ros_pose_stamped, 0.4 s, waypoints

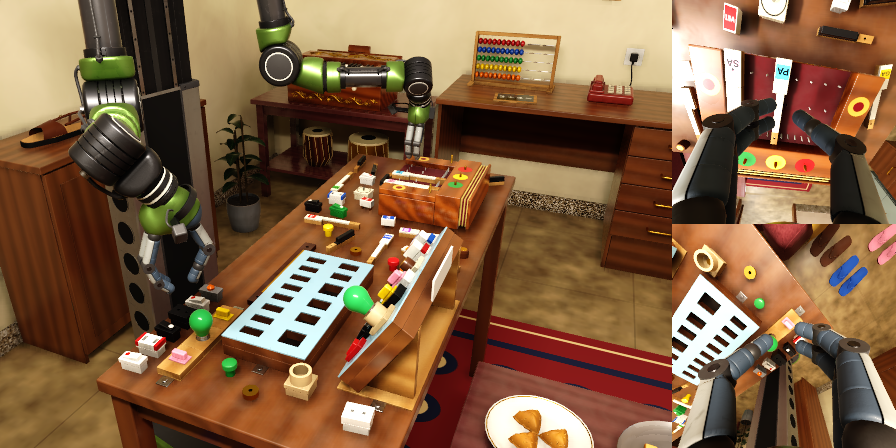R 443 -398 1019, 0 0 -100, -42 -91 0, 24, tips 0 -21 145, 12 20 147, -12 20 147. L 375 494 952, -4 -2 -100, -27 96 0, 18, tips 0 18 146, 12 -17 147, -12 -17 147. Base. Camera 1099 -889 1511, -52 72 -45, 81 58 0
right_pose: {position: {x: 0.4427, y: -0.3979, z: 1.0194}, orientation: {x: 0.976, y: -0.217, z: -0.001, w: 0.000}}
right_gripper: {position: 0.0238}
right_thumb: {thumb_x: 0.0000, thumb_y: -0.0210, thumb_z: 0.1454}
right_index: {index_x: 0.0115, index_y: 0.0199, index_z: 0.1468}
right_middle: {middle_x: -0.0115, middle_y: 0.0199, middle_z: 0.1468}
left_pose: {position: {x: 0.3746, y: 0.4941, z: 0.9518}, orientation: {x: 0.136, y: -0.990, z: 0.005, w: 0.022}}
left_gripper: {position: 0.0177}
left_thumb: {thumb_x: 0.0000, thumb_y: 0.0181, thumb_z: 0.1455}
left_index: {index_x: 0.0115, index_y: -0.0166, index_z: 0.1469}
left_middle: {middle_x: -0.0115, middle_y: -0.0168, middle_z: 0.1468}
base: {forward: 0.0000, left: 0.0000, turn_left: 0.000}

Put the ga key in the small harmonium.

right_pose: {position: {x: 0.4428, y: -0.3976, z: 1.0195}, orientation: {x: 0.976, y: -0.217, z: -0.001, w: 0.000}}
right_gripper: {position: 0.0244}
right_thumb: {thumb_x: 0.0000, thumb_y: -0.0213, thumb_z: 0.1455}
right_index: {index_x: 0.0115, index_y: 0.0202, index_z: 0.1469}
right_middle: {middle_x: -0.0115, middle_y: 0.0202, middle_z: 0.1469}
left_pose: {position: {x: 0.3019, y: 0.6500, z: 0.9185}, orientation: {x: 0.229, y: -0.973, z: 0.000, w: 0.005}}
left_thumb: {thumb_x: 0.0000, thumb_y: 0.0182, thumb_z: 0.1455}
left_index: {index_x: 0.0115, index_y: -0.0159, index_z: 0.1468}
left_middle: {middle_x: -0.0115, middle_y: -0.0161, middle_z: 0.1467}
base: {forward: -0.0001, left: -0.0001, turn_left: 0.000}
